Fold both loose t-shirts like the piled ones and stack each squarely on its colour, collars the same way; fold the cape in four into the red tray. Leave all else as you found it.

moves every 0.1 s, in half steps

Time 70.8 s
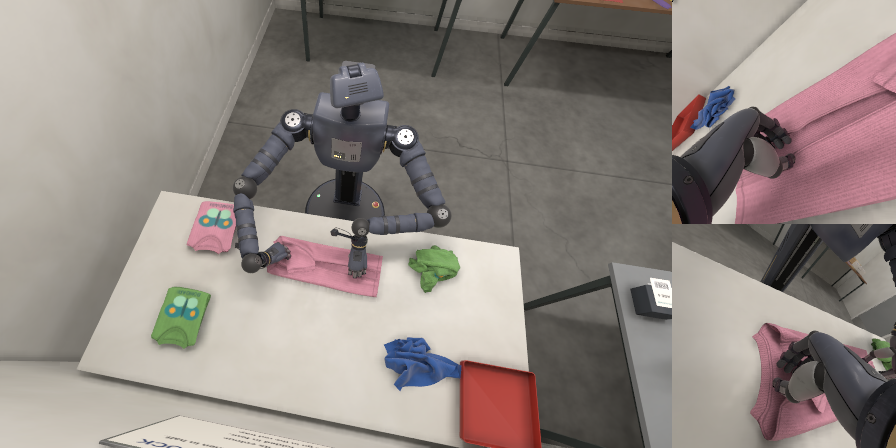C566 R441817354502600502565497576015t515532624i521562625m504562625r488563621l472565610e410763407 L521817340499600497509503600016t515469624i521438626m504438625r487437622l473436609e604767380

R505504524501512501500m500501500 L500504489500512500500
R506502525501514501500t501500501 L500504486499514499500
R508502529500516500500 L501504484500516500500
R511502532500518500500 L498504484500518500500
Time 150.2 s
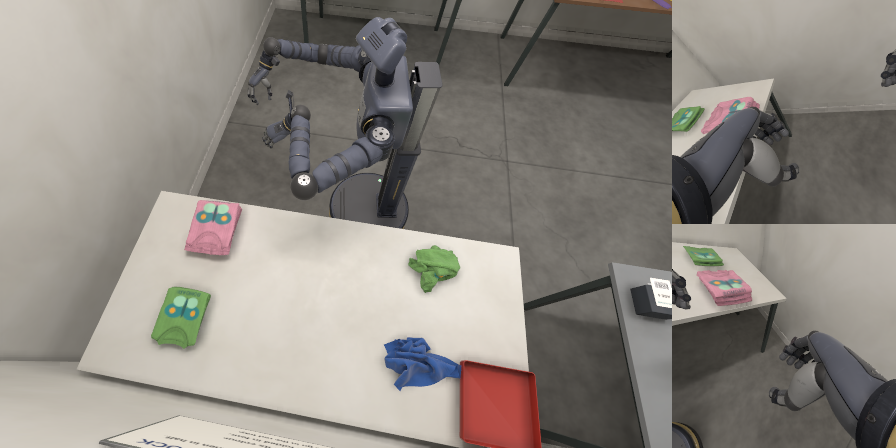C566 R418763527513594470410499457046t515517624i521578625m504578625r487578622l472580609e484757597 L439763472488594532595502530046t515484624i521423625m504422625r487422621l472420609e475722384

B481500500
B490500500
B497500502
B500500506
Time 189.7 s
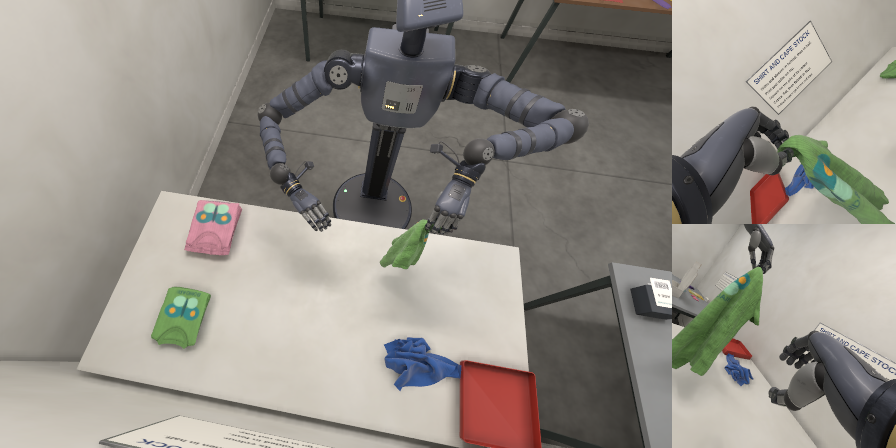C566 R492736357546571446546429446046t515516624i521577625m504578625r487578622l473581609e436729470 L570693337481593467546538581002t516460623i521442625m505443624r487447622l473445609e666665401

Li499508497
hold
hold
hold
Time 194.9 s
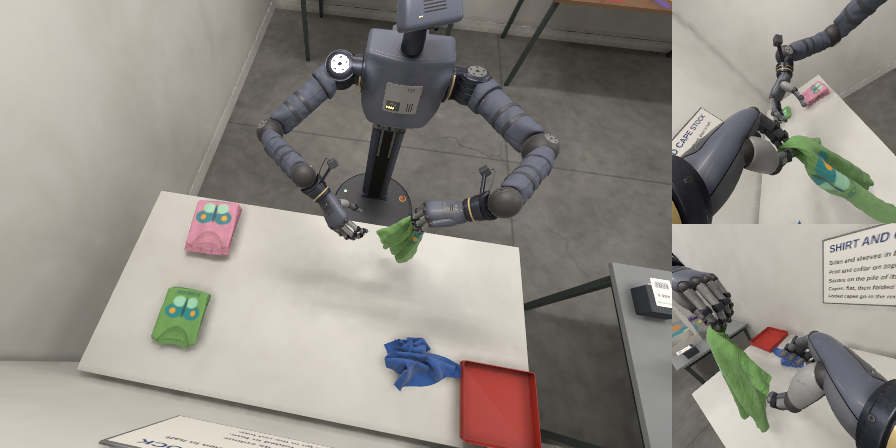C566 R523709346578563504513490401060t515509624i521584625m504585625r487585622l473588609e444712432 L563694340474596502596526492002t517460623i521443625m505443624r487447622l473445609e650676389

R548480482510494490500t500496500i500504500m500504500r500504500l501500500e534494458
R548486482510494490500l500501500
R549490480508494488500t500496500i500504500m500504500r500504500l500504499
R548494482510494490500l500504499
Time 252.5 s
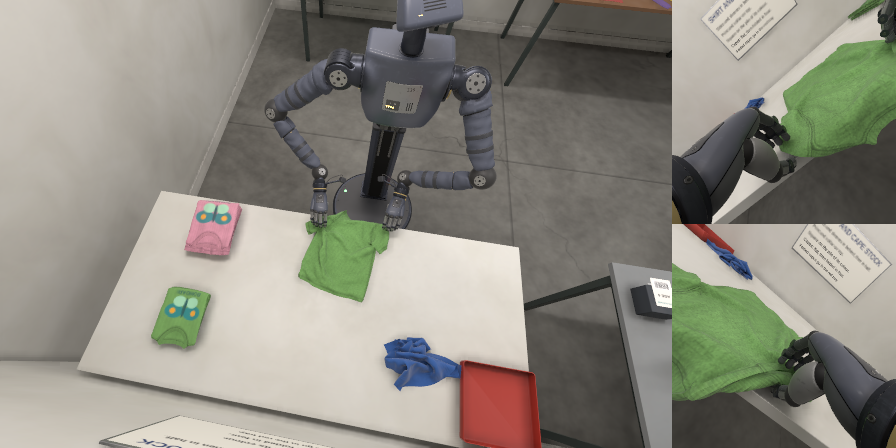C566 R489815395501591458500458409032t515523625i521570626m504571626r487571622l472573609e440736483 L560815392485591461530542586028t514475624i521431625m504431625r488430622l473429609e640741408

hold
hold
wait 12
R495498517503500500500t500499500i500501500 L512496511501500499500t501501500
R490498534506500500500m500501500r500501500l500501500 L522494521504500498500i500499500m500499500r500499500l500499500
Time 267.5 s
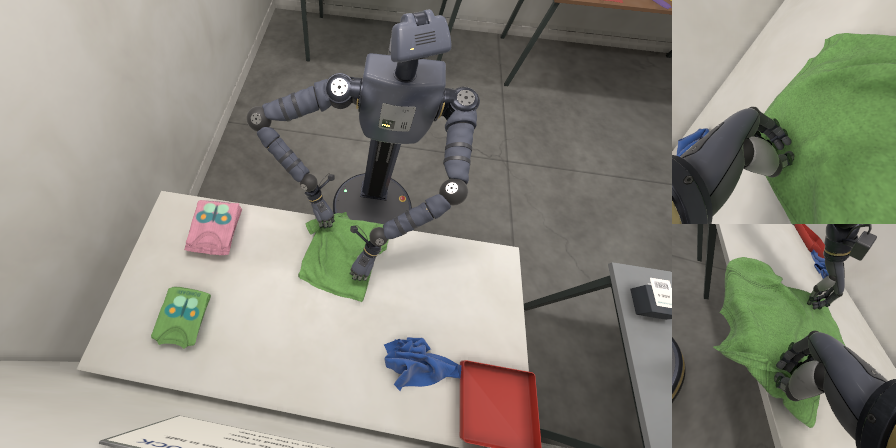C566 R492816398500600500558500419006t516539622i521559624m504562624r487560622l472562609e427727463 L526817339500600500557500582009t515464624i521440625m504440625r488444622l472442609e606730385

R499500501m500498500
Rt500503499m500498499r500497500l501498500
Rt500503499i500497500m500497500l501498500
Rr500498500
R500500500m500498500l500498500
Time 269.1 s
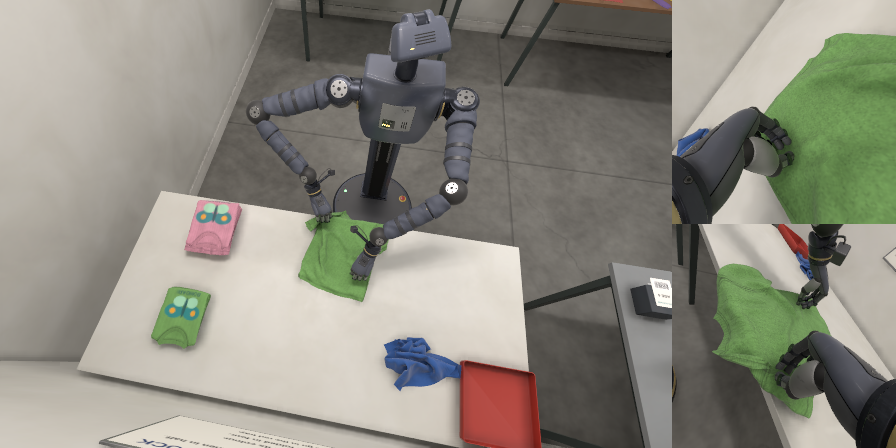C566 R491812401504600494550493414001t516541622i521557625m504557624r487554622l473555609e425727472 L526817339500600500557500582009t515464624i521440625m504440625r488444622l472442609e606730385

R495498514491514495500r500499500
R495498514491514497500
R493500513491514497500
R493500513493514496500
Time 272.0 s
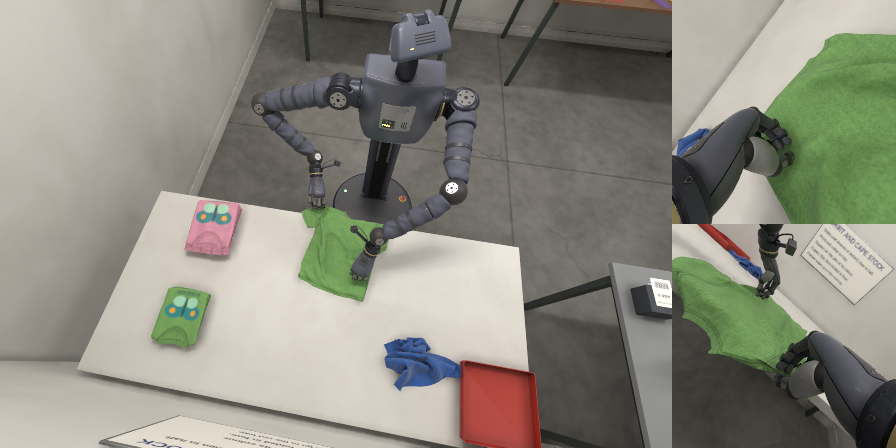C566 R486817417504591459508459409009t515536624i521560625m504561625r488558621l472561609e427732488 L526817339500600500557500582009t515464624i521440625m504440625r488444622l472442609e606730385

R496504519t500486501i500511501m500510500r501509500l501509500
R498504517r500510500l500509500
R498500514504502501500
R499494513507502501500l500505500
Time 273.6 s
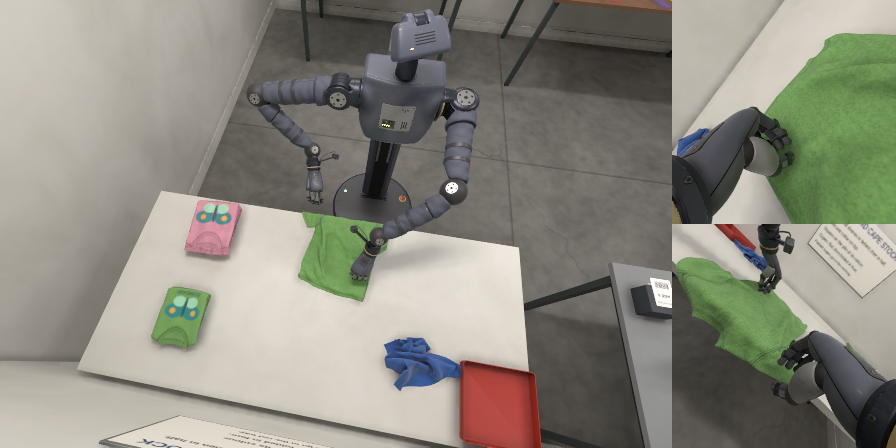C566 R483809422503596472509471405024t515528624i521566625m504569625r488568621l473570609e424722490 L526817339500600500557500582009t515464624i521440625m504440625r488444622l472442609e606730385

R491454483514496502500t500504499i500497499m500498500r500498500l500498500
R492464476513494501500t500499500i500501500m500500501
R492474468510494501500t500504500i500498500m500499500r500498500l500498500
R493480458509494503500t500498501i500502501
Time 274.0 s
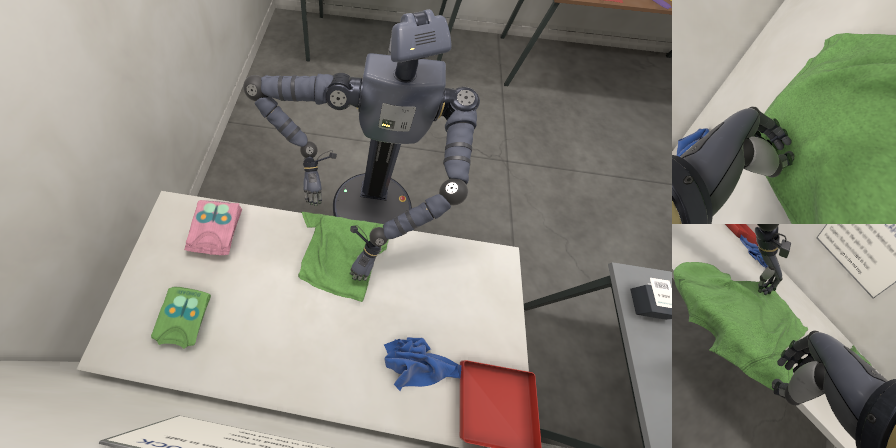C566 R481802417502598480514480403022t515530624i521566625m504568625r488566621l473568609e423714490 L526817339500600500557500582009t515464624i521440625m504440625r488444622l472442609e606730385

R494482448509494503500t500503500i500498500m500498499r500498500l500498500
R495482438508496500500t500500501i500498500m500497500
R495484432508496500500t500502500i500498500m500499500r500498500l500498500
R495486429510494501500t500506499i500497500m500499500
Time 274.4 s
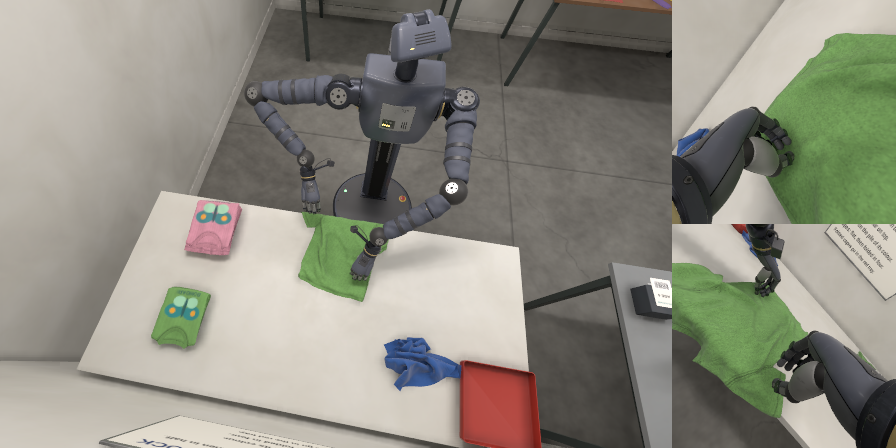C566 R480799403502599486518486403019t515531624i521564625m504566625r488564621l473566610e424718487 L526817339500600500557500582009t515464624i521440625m504440625r488444622l472442609e606730385

R495490429510494501500t500501500i500501500r500498500l500498500
R497494431509494503500t500504499i500498500m500499500
R498496432509494503500t500498500m500497500e507532449
R499500434507496501500t500501500m499500500
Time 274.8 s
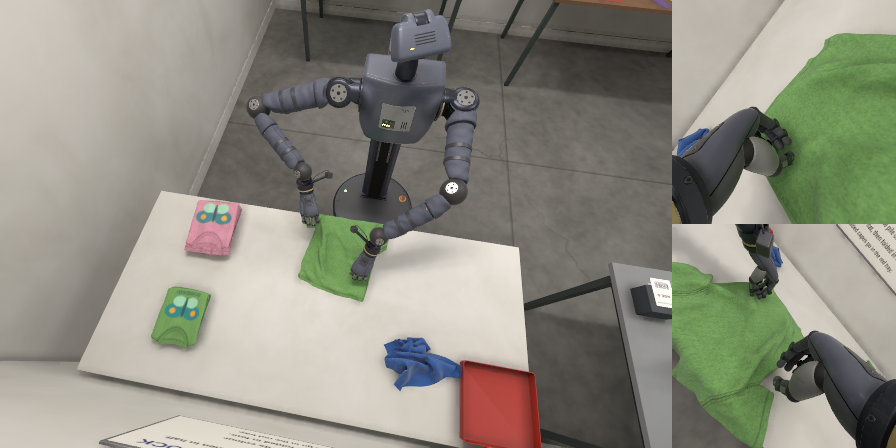C566 R480797389502600493522493403015t515533624i521562625m504564625r488563621l472565610e425727477 L526817339500600500557500582009t515464624i521440625m504440625r488444622l472442609e606730385

R499502434504498501500t500505499i500497499m500499500
R501508432504498501500t500499500i500499500
R501512426t500503499i500497499m500498500
R501516426503498500500t499496501i500501500
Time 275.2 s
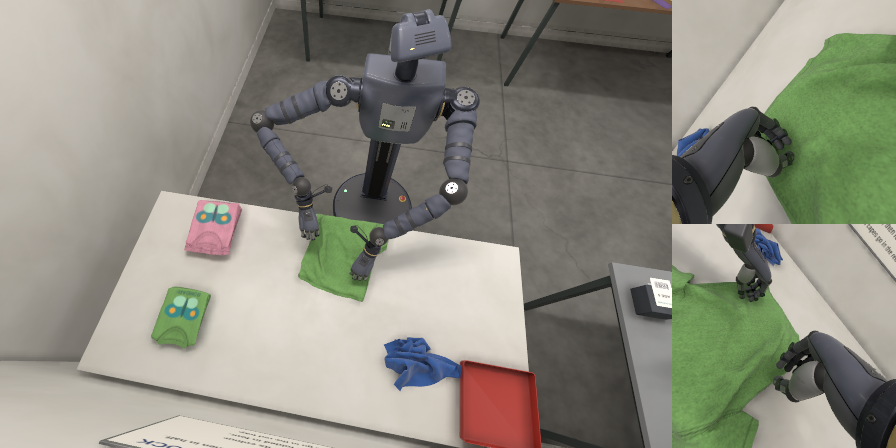C566 R480799373501600496523496403011t515535623i521560625m504563625r488563621l472565610e428734465 L526817339500600500557500582009t515464624i521440625m504440625r488444622l472442609e606730385

R501518429503496500500
R502518433503496503500i500502501
R502520439503498503500
R501522452501498501500t500499500
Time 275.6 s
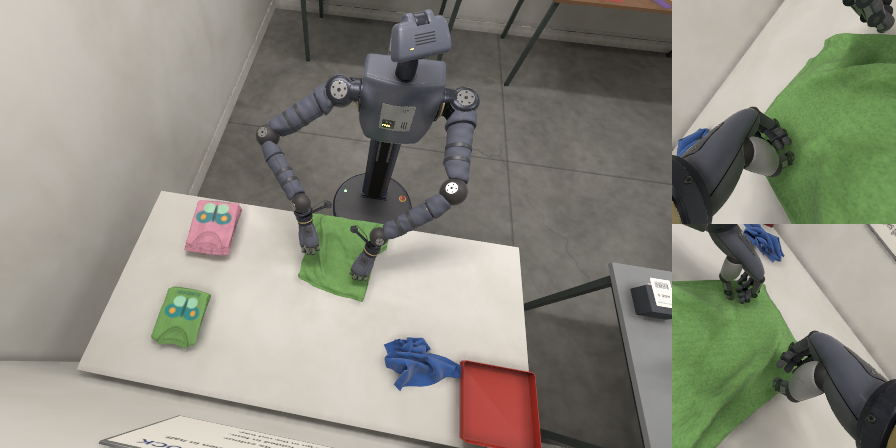C566 R480803360501600499526499403015t515532624i521562625m504563625r488563621l472565610e434739453 L526817339500600500557500582009t515464624i521440625m504440625r488444622l472442609e606730385

R502524463501498501500
R501528473501498501500
R499534480
R500540489
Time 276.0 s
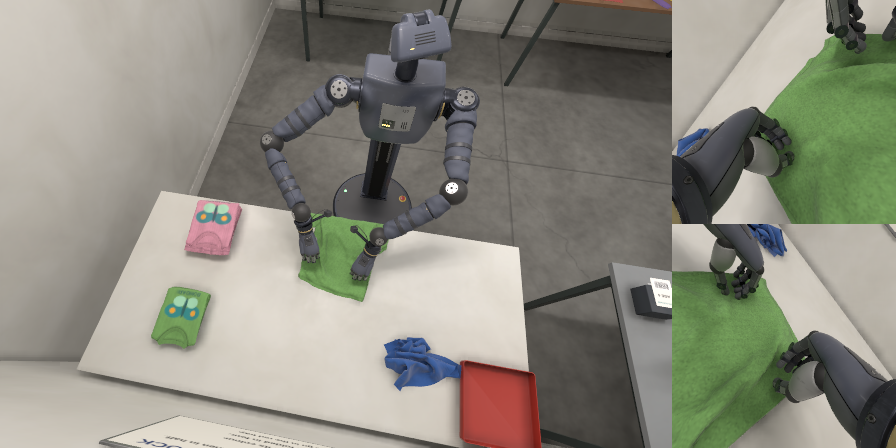C566 R480810354500600500527500404015t515532624i521562626m504563625r488563621l472565610e438743447 L526817339500600500557500582009t515464624i521440625m504440625r488444622l472442609e606730385

R501542493
R500526497
R501510499
R499500499
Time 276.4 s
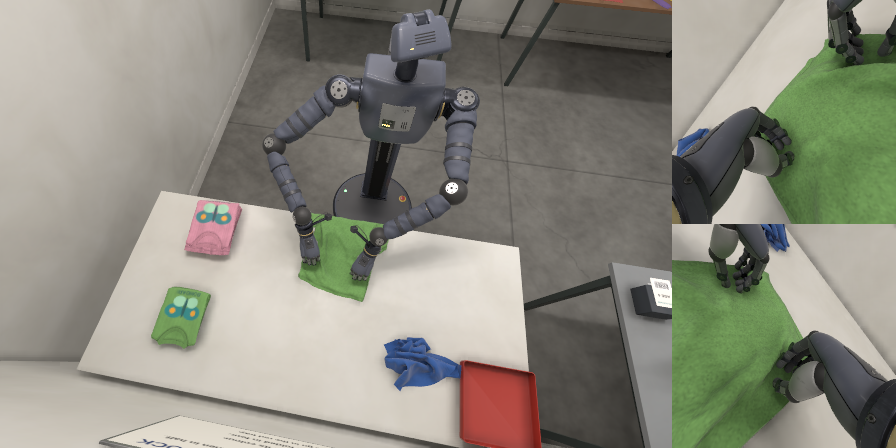C566 R480815354500600500527500404015t515532624i521562626m504563625r488563621l472565610e440746446 L526817339500600500557500582009t515464624i521440625m504440625r488444622l472442609e606730385

hold
hold
R500504500e498494496
R500510500
R500514500
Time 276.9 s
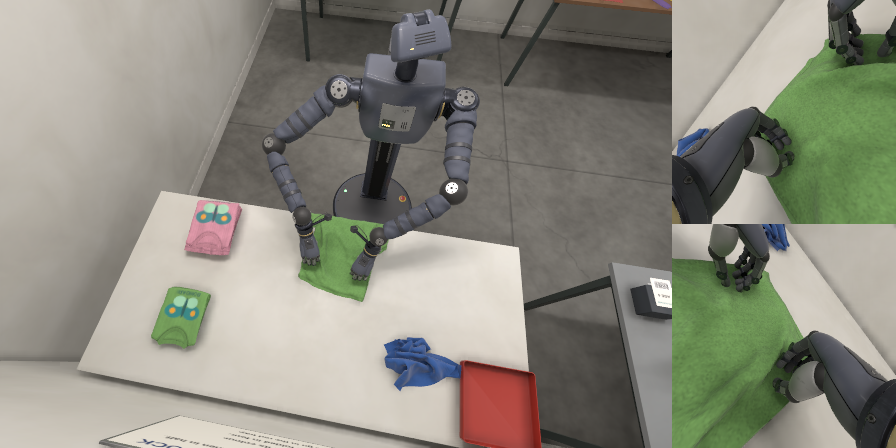C566 R480816354500600500527500404015t515532624i521562626m504563625r488563621l472565610e440745446 L526817339500600500557500582009t515464624i521440625m504440625r488444622l472442609e606730385

R501514501 L500504500
R500508500
hold
hold
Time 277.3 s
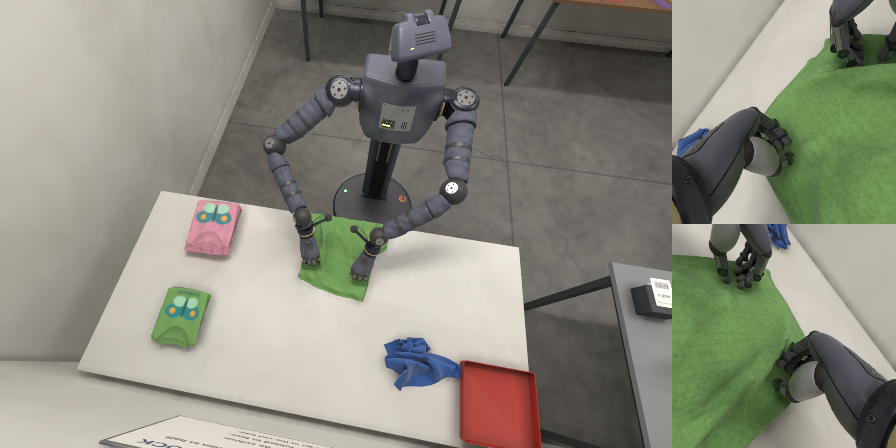C566 R480817354500600500527500404015t515532624i521562626m504563625r488563621l472565610e440746446 L526817339500600500557500582009t515464624i521440625m504440625r488444622l472442609e606730385

R493502493 L498504496501498499500
R486502489500498500500i500501500 L498504493
R483502486500496500500 L497504489500496500500
R484502485 L498504487
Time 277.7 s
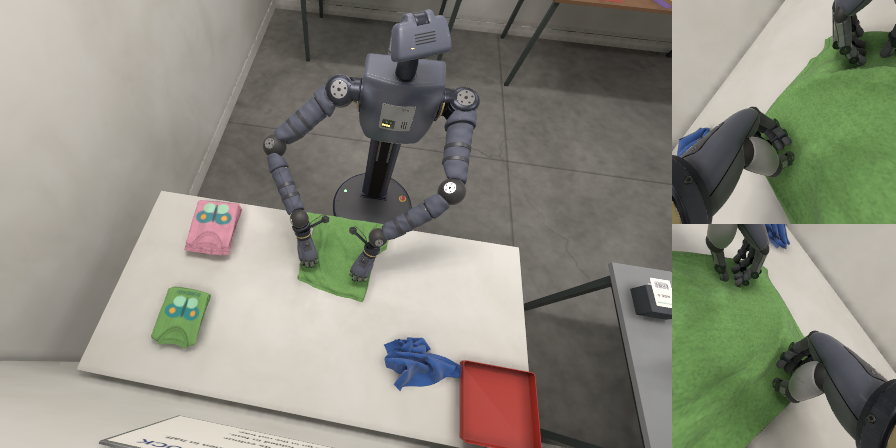C566 R477817352500600500529500404015t515532624i521562625m504562625r488563621l472565610e440745445 L525817337500600500555500584009t515465624i521441625m504440625r488444622l472442609e604731385

R485502483500496500500 L498504487500496500500
R487502482 L497504486
R489502479500496500500 L495504485500496500500
R491502480500496500500t501500501 L494504486500496500500
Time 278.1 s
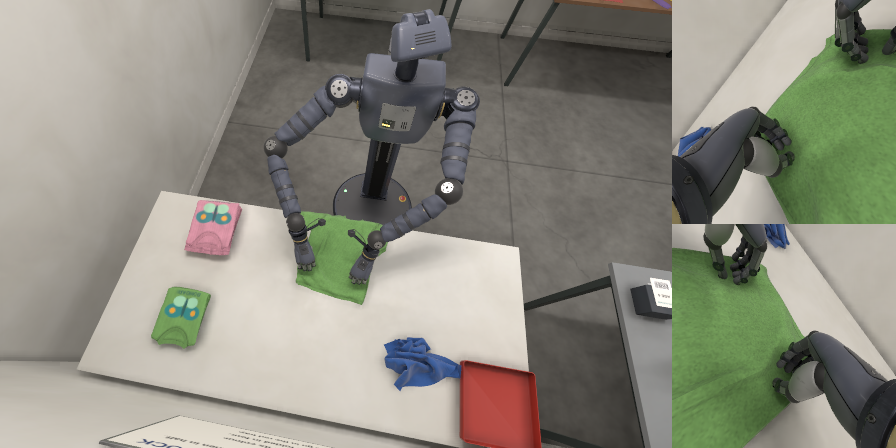C566 R475817348500600500531500405016t515531624i521562625m504562625r488563621l472565610e442745442 L524817334500600500553500585009t515465624i521441625m504441625r488444622l472442609e602732386

R489502479500496500500m501500501 L495502485500496500500
R491502478500496500500 L495502485500496500500
R491504478500496500500 L494504483500496500500
R489504479500496500500t499500500 L494502483500496500500
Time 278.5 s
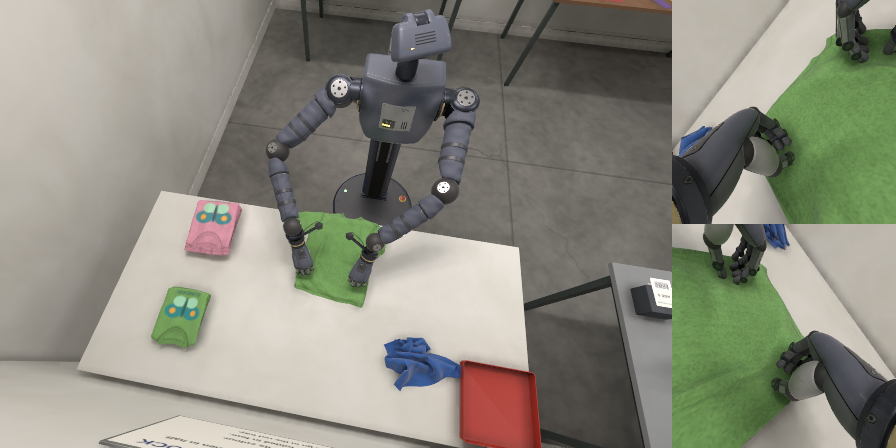C566 R473817343500600500534500406016t516531625i521562625m505562626r488563621l472565610e444745439 L523817331500600500551500586009t515465624i521440625m504440625r488444622l472442609e599733387

R489504476500496500500t499500499m499500500 L494502483501494499500
R488504475500496500500 L491504483e479516511
R489504476500496500500t499501499 L490504482500496500500e478520512
R489504476500496500500 L492502482500494500500e479518513
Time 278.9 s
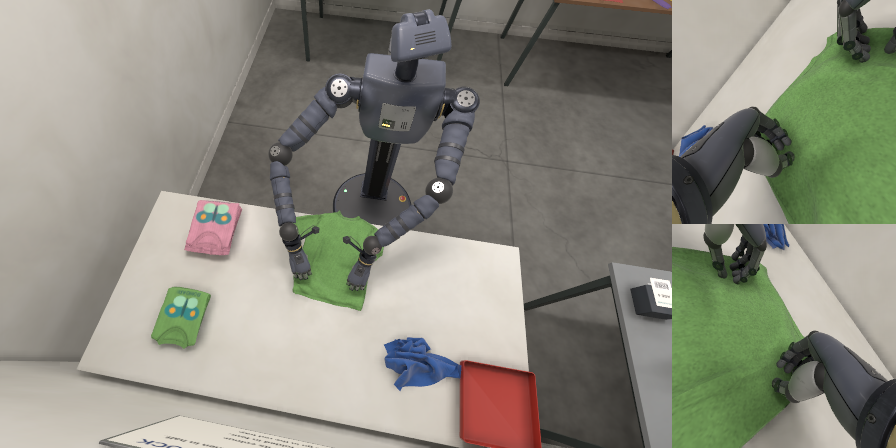C566 R471817339500600500537500407015t515531624i521562625m504562625r488563621l472565610e447745435 L521817328500600500547500588009t515465624i521440625m504441625r488444622l472442609e595735389

R491504475500496500500t499501500 L491502480e475516515
R489504473500496500500m500501500 L491502480499496499500e472516515
R491504472500496500500 L488502481497496500500
R491504475501496501500t499500500 L491504480500496500500
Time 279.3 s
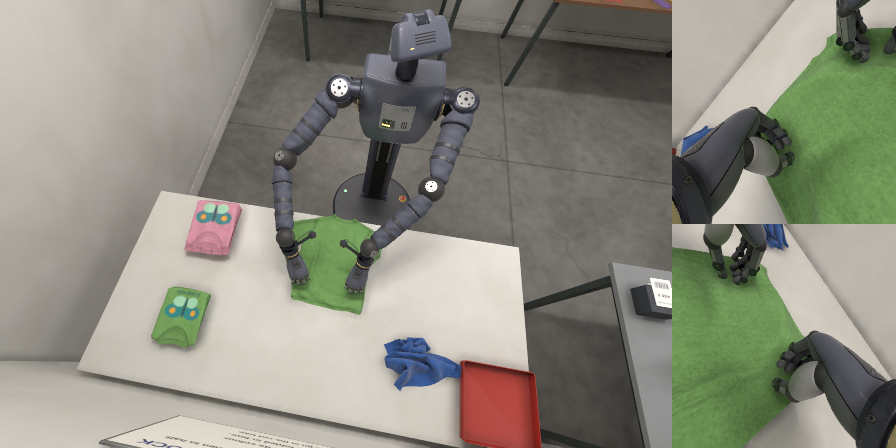C566 R469817333501600500540500408015t515532624i521562625m504562625r488563621l472565610e452746430 L519817324500600500545500589009t515465624i521440625m504440625r488444622l472442609e589738392

R495504485 L495504487
R497504494500498500500m500501500 L498504496500498500500
hold
hold
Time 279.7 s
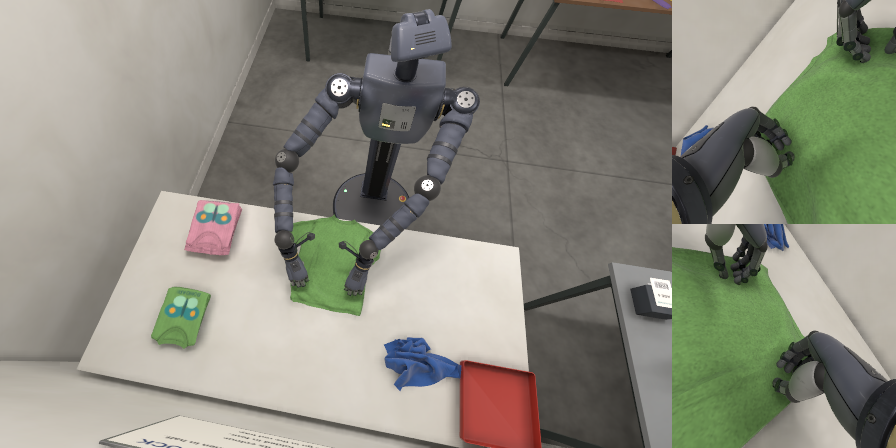C566 R468817332501600500541500409015t515532624i521562625m504562625r488563621l472565610e454746428 L519817323500600500544500590009t515465624i521440625m504440625r488444622l472442609e586739394

hold
R500472506500498500500 L504474504500504500500e536492482
R503444514500494500500t499499500m501502501r500501500l500501500 L512444508500508500500e568482468
R511434521499486501500t500499500m500501501 L520434505500512500500t500501500m500499500r500498500l500498500e571476468
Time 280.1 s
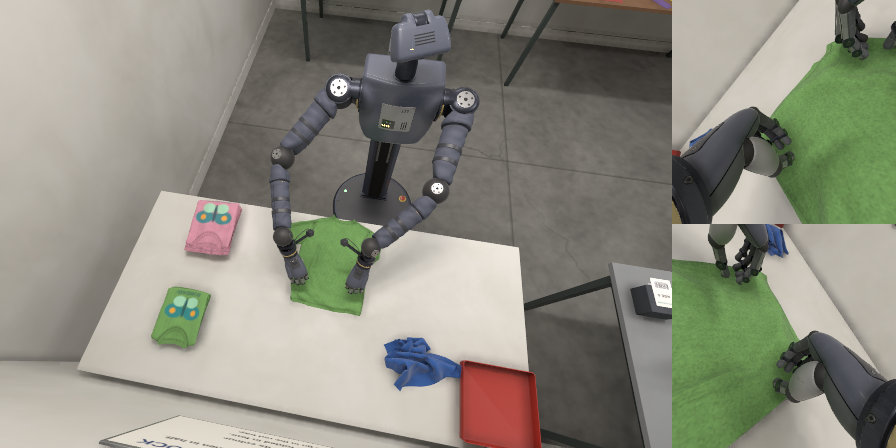C566 R469810333500600500544500410016t514531624i521562625m504563625r488563621l472565610e450743430 L521810324501600500547500588010t515465624i521439625m504440625r488444622l472442609e593737390

R522442532500478500500t501498500i500501500m500501500r500502500 L526444508500516500500t500503501i500498500m500498500r500495500l500495500
R531448540500474500500l500501500 L533456506501518501500t500504501m500498500r500493500l500493500
R538452544500474500500t501498500i500502500m500501500l500502500 L537460502501518501500t500504500i500498500m500498500r500493500l500494500
R548456551501474499500t500499500m500501500e471478528 L544466500500518500500t500503500r500496500
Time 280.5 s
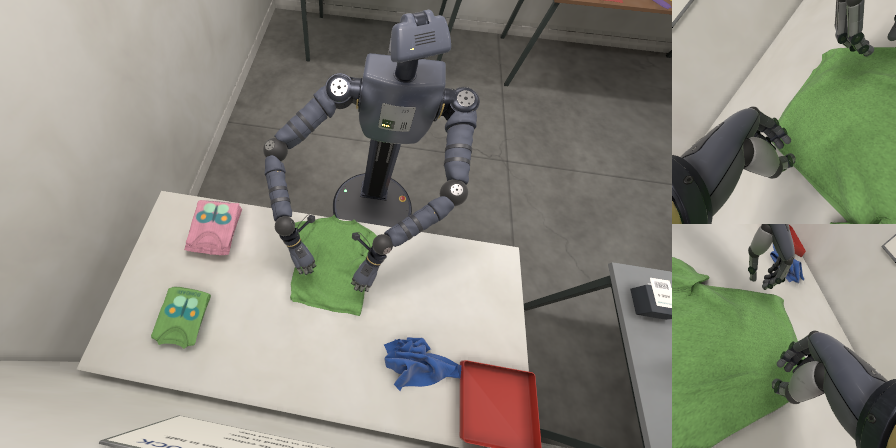C566 R476799342500600500560500420019t515529624i521564625m504564625r488565621l472567610e443739436 L528801325500600500558500581016t515469624i521437625m504437625r488437622l472435609e607733386

R557458556501474499500t500498500i500502500m500502500r500502500e474478525 L547468500500518500500i500499500m500499500r500498500l500498500
R564460560500474500500t500499500 L550472500501520501500m500499500
R567466563501474499500t500498500i500502500m500502500l500502500 L550474500501520501500t500501500i500499500m500499500r500499500l500499500
R570470563501476499500 L551476498500518500500
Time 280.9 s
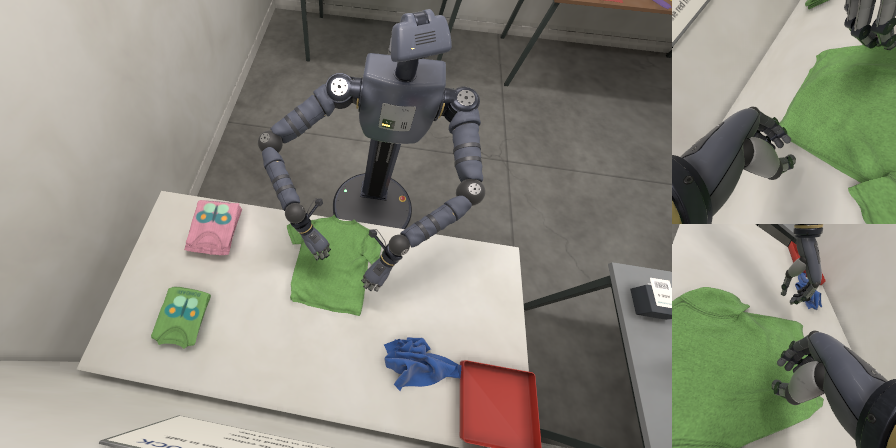C566 R490791355500600500574500433023t515528624i521566625m504566625r488566621l472568610e438736441 L538795325500600500569500572018t515470624i521436625m504436625r488436622l472434609e620729384

R570474560501476499500t500498500i500502500m500502500r500502500 L548478499501518499500t500501500i500499500m500499500r500499500l500499500
R568476559500474500500m500501500 L545480501501518499500
R567480555500474500500m500501500l500502500 L541484503500518500500t500501500i500499500m500499500r500499500l500499500
R565484550501476499500t500499500i500501500m500501500 L537486505501516501500
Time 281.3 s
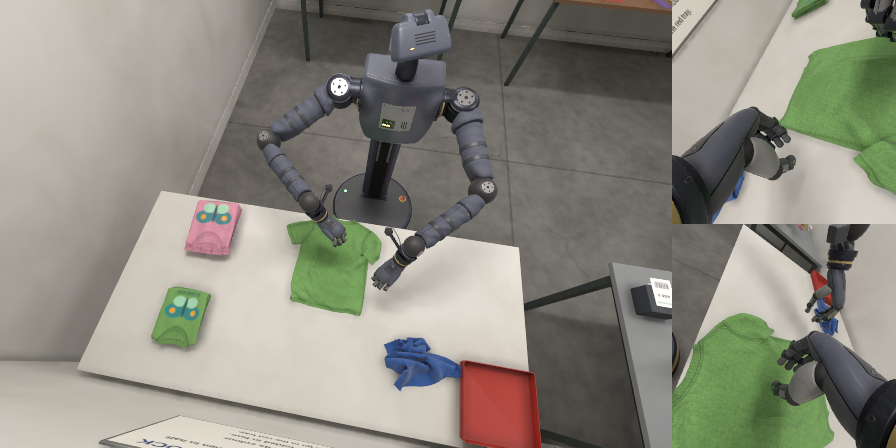C566 R504786368500600499586500448026t515526624i521567625m504567625r488568621l472570610e437735443 L548791325500600500578500562020t515471624i521435625m504435625r488435622l472433609e630727385

R565484548503478500500t500498500i500502500m500502500r500501500e505498489 L533488506501516501500t500502500i500499500m500499500r500499500l500499500
R566486546503480500500e507496484 L533488506500516500500
R569486543500480500500t500498500i500502500m500502500r500502500l500502500 L533488506500514500500i500499500m500499500r500499500l500499500
R572488543500480500500 L533486506501514499500m500499500e527492506
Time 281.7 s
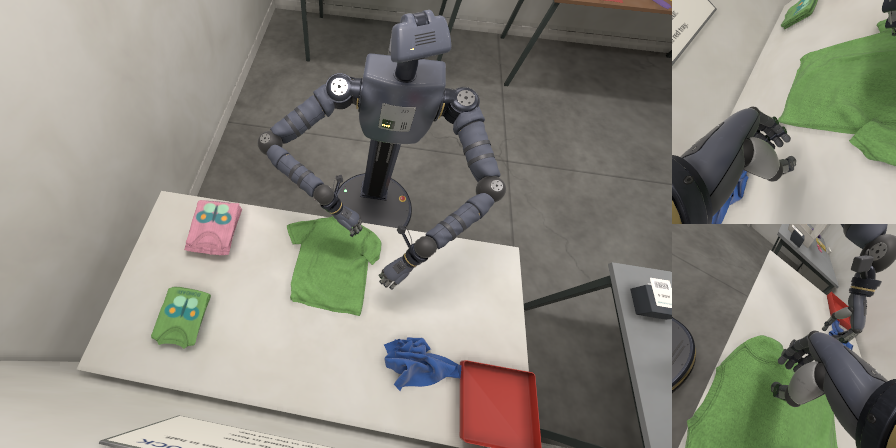C566 R519783378500600500593500462030t515524624i521570625m504570625r488570621l472572610e438735440 L555788326500600500585500553023t514472624i521434625m504434625r488434622l472432609e637727386

R572488543501480499500t500498500i500501500r500502500 L531488508501514499500i500499500m500499500r500499500l500499500e527488506
R573488542501480499500i500501500m500501500 L530490506500514500500m500499500
R576490542500480500500t500498500i500501500m500502500r500502500l500501500 L529490508500514500500t501501500i500499500m500499500r500499500l500498500
R578490540500480500500i500501500 L529490508500514500500
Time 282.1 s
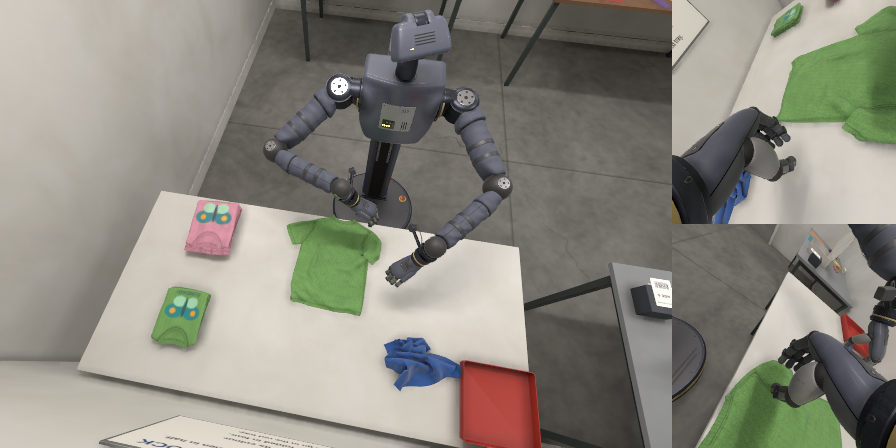C566 R535781387500600500597500477033t515523624i521571626m504571625r488572621l472573610e444737433 L561785328501600500590500544024t515473624i521433625m504433625r488433622l472431609e643726387

R580490540500480500500t500498500i500502500r500502500l500502500 L530492509500514500500t500502500i500499500m500499500r500499500
R582492539500480500500m500501500 L527492509501514501500t500501500
R583492537501480499500i500502500m500501500l500502500 L526492511501516501500t500501500i500499500m500499500r500499500
R585494536500480497500m500501500r500501500 L524494512500516500500
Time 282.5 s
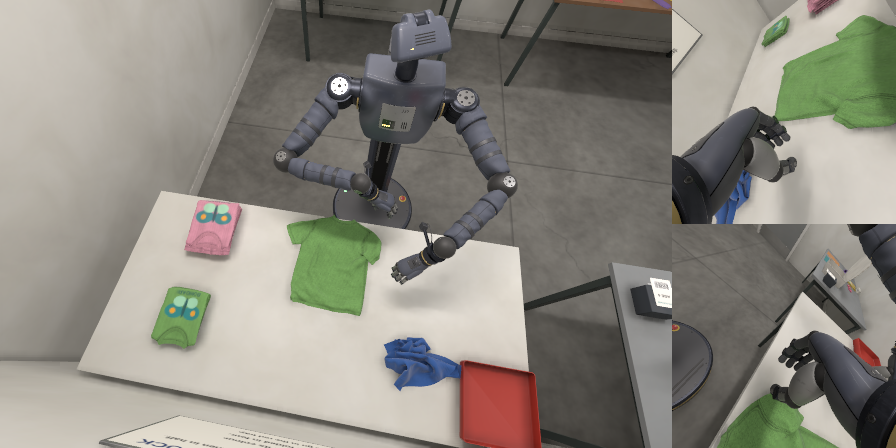C566 R553779395500600500600500491036t514521624i521573626m504573625r488573621l472575610e454740424 L567784330500600500594500533026t515474624i521433625m504432625r488432622l472430609e647726389

R585496536499480499500t501498500i500502500m500502500r500501500l500502500 L524496512501514499500t500501500i500499500m500499500r500499500l500499500
R587498536500480500500i500501500r500501500e569504453 L523496511501514499500i500499500
R583498531500482500500 L520496511500514500500
R551498518500488500500 L513498507
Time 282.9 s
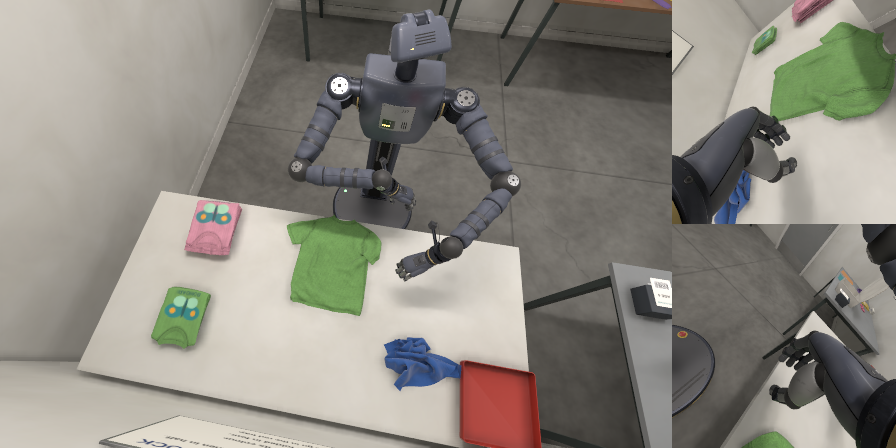C566 R571778402500600500600500506039t515520624i521574626m504574625r488574621l472576610e468741414 L572783332500600500597500524028t515475624i521432625m504431625r488431622l472429609e651726391

R517498508
hold
hold
hold
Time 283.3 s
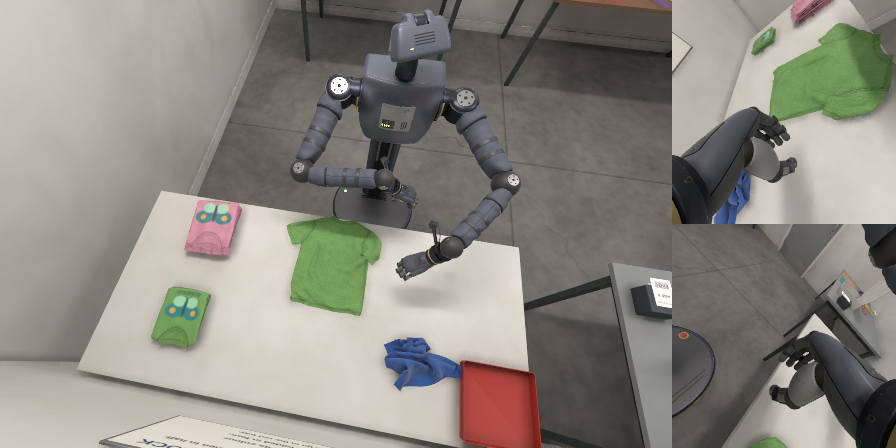C566 R571778402500600500600500506039t515520624i521574626m504574625r488574621l472576610e470741413 L572783332500600500597500523028t515475624i521431625m504431625r488431622l472429609e651727391

hold
R503500500 L503502500
hold
hold
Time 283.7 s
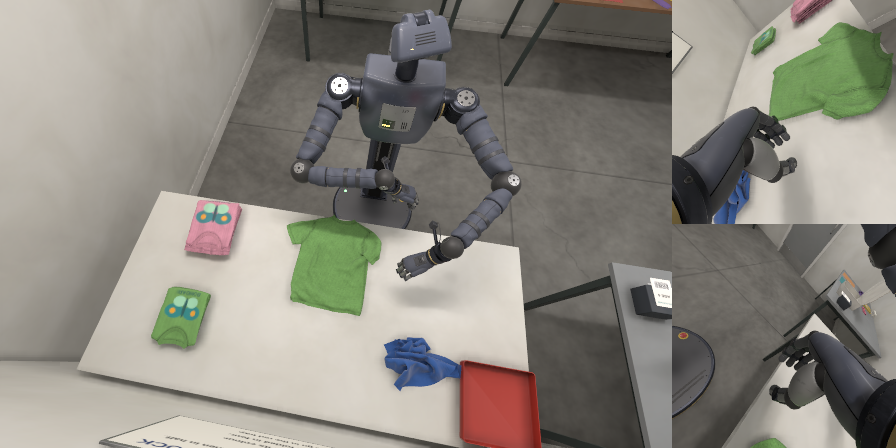C566 R571778402500600500600500506039t515520624i521574626m504574625r488574621l472576610e471741413 L572783332500600500597500524028t515475624i521431625m504431625r488431622l472429609e651727391

hold
hold
B501500500
B509500493
L500500500 B523500479
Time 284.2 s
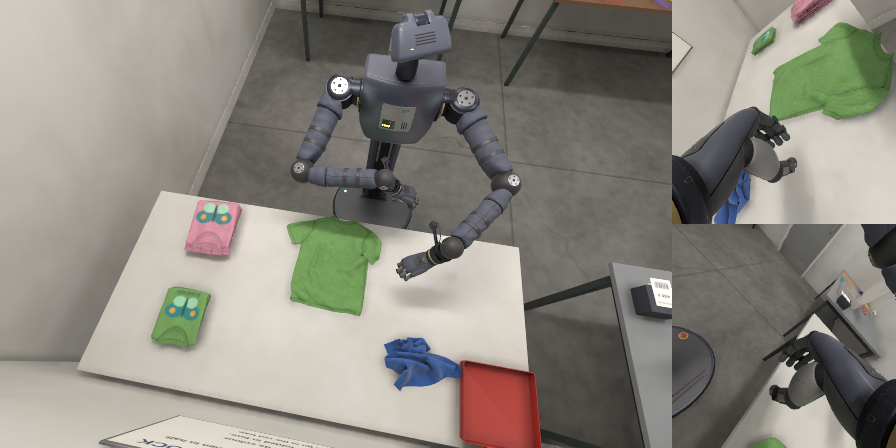C566 R571778402500600500600500506039t515520624i521574626m504574625r488574621l472576610e470741412 L571783331500600500597500523028t515475624i521431625m504431625r488431622l472429609e650727389

B537499465
L493508490 B548498455
R493504490 B554498451
B553498452
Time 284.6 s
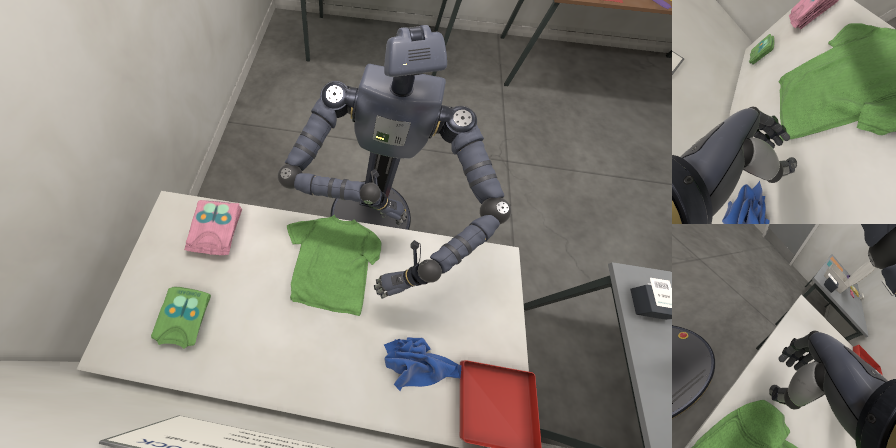C566 R556778382500600500600500493039t515520624i521574626m504574625r488574621l472576610e457741406 L547784312500600500599500511028t515475624i521431625m504431625r488431622l472429609e633727361

B546498458
B534499468
R504498507 B519499483
L506494505
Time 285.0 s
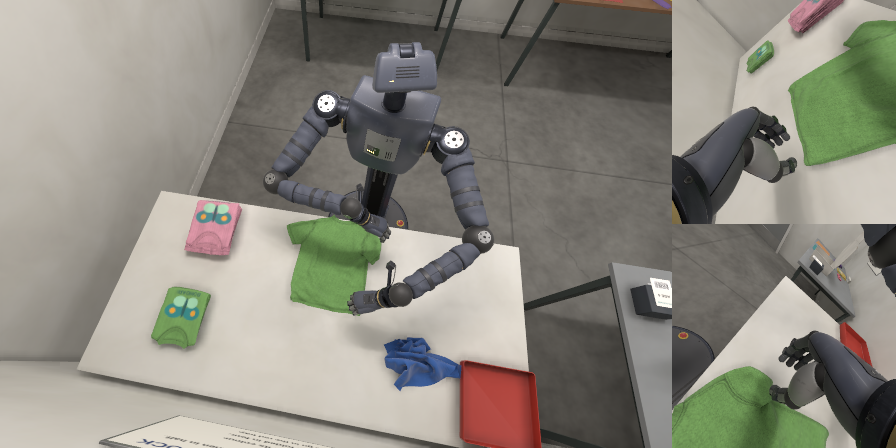C566 R541779367500600501599500483039t515520624i521574626m504574625r488574621l472576610e446741402 L526784299501600500600499501028t515475624i521431625m504431625r488431622l472429609e617727339

hold
hold
L500500500
hold
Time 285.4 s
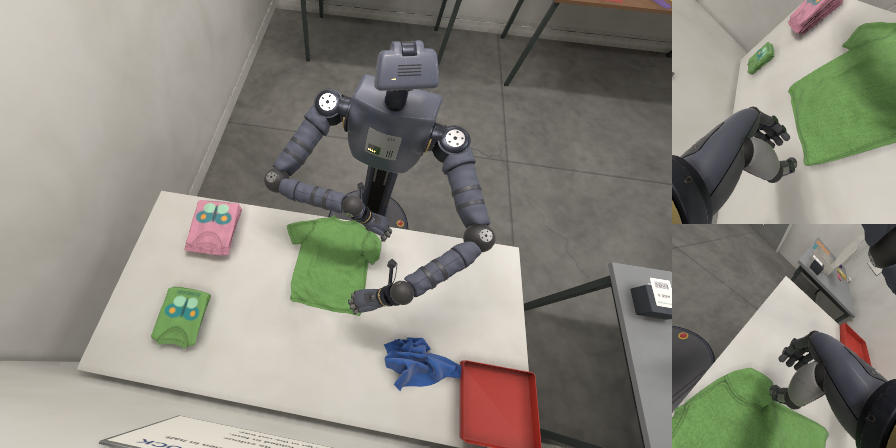C566 R543778369500600500599500484039t515520624i521574626m504574625r488574621l472577610e447741402 L528783300500600500600500501028t515475624i521431625m504431625r488431622l472429609e618727340

hold
hold
hold
hold
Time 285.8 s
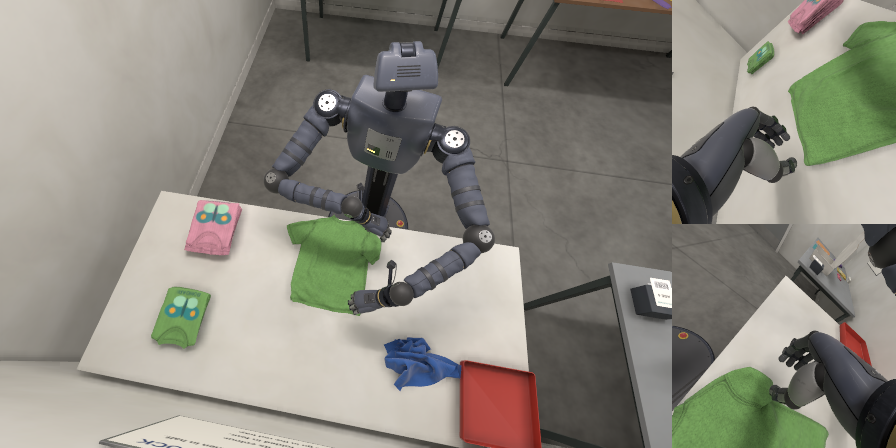C566 R543778368500600500599500484039t515520624i521574626m504574625r488574621l472576610e447741402 L528783300500600500600500501028t515475624i521431625m504431625r488431622l472429609e618727340

hold
R499504499 L499504499
R500516500e500516500 L500516500e500516500
R501532501e500534500 L501532501e500534500
